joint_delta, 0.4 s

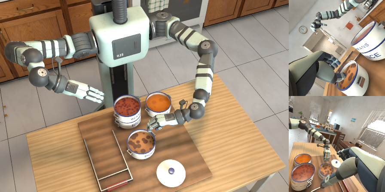R joints 154 66 59 93 55 -57 -63, 432 -250 349, -18 50 -85, 75 63 21, 81, tips 13 -10 103, 18 89 104, 3 90 105, -11 90 102. L joints 100 23 60 70 -10 -55 -89, 536 -35 125, -10 -53 -84, 16 83 -54, 28, tips 12 -19 104, 17 -59 105, 3 -60 105, -10 -60 102. Torso joints 696. Base. Camera 1158 -342 1239, -56 24 -79, 38 92 1

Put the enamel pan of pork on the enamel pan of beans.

R501500500501500500501500 L461469506419489466496501t500501500i500499499m500500500r500500500 B500500500
